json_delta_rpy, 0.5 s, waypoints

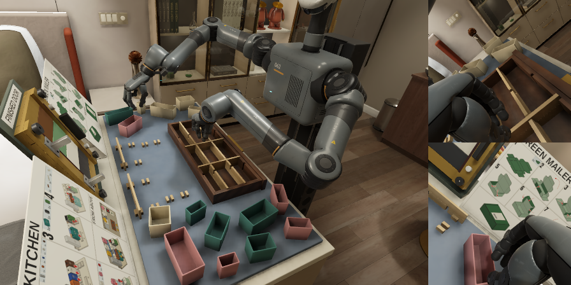R 640 -307 130, 0 1 -100, 100 5 0, 15, tips 16 31 123, 25 63 125, 6 63 124, -13 40 66. L 452 -43 89, 0 -8 -100, 6 100 -8, 6, tips 17 -35 123, 25 -58 124, 6 -57 124, -14 -42 56. Base. Camera 826 705 632, -41 -72 -56, -89 45 7

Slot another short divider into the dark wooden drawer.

{"right": {"position": {"x": 0.3, "y": 0.1, "z": -0.3}, "thumb": {"thumb_x": 0.1, "thumb_y": -0.2, "thumb_z": 0.0}, "index": {"index_x": -0.5, "index_y": 0.1, "index_z": 0.0}, "middle": {"middle_x": 0.0, "middle_y": 0.1, "middle_z": 0.0}, "ring": {"ring_x": -0.3, "ring_y": 0.6, "ring_z": -0.8}}, "left": {"position": {"x": 113.9, "y": -28.8, "z": 8.9}, "rotation": {"roll": 1.1, "pitch": 5.0, "yaw": 33.5}, "grip": 0.15, "thumb": {"thumb_x": 0.0, "thumb_y": 3.9, "thumb_z": 0.0}, "index": {"index_x": 0.3, "index_y": -4.8, "index_z": 0.9}, "middle": {"middle_x": 0.0, "middle_y": -5.2, "middle_z": 0.5}, "ring": {"ring_x": 0.4, "ring_y": 1.8, "ring_z": 10.4}}}
